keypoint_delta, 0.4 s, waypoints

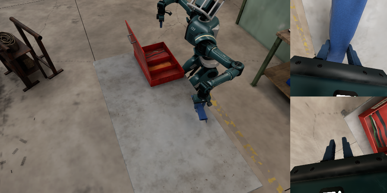R 123 1133 1784, 0 100 0, 0 0 -100, 20. L 349 1193 850, 0 100 0, -99 0 -15, 44. Base. Camera 1319, -2 78 62, 100 3 0

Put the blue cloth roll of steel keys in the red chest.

R500500501500501499500500499 L471472557508500512491500488
